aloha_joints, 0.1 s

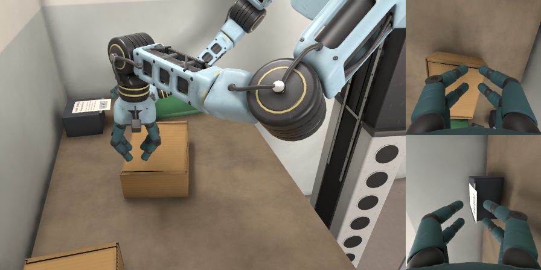R joints 17 31 -54 62 -97 -32 -34, 596 -242 86, 98 10 -17, -17 -2 -99, 33, tips 18 -25 131, 19 25 131, -19 25 131, -19 -25 131. L joints 39 24 -54 87 41 -91 -127, 495 118 142, 9 -1 -100, 99 12 9, 17, tips 18 17 131, 19 -17 131, -19 -16 131, -19 16 131. Torso joints 819. Base. Camera 393 693 554, -7 -83 -55, -100 8 -1
[0.685, 0.415, -0.940, 1.522, 0.709, -1.588, -2.221, 0.15, 0.018, 0.017, 0.131, 0.019, -0.017, 0.131, -0.019, -0.016, 0.131, -0.019, 0.016, 0.131, 0.302, 0.536, -0.934, 1.087, -1.701, -0.555, -0.593, 0.30, 0.018, -0.025, 0.131, 0.019, 0.025, 0.131, -0.019, 0.025, 0.131, -0.019, -0.025, 0.131, 0.819, 0.000, 0.000, 0.000]

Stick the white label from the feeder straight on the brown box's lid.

[0.685, 0.415, -0.940, 1.521, 0.709, -1.588, -2.222, 0.16, 0.018, 0.017, 0.131, 0.019, -0.017, 0.131, -0.019, -0.017, 0.131, -0.019, 0.016, 0.131, 0.344, 0.501, -0.960, 1.008, -1.735, -0.559, -0.541, 0.22, 0.019, -0.020, 0.131, 0.019, 0.021, 0.131, -0.019, 0.021, 0.131, -0.019, -0.021, 0.131, 0.819, 0.000, 0.000, 0.000]
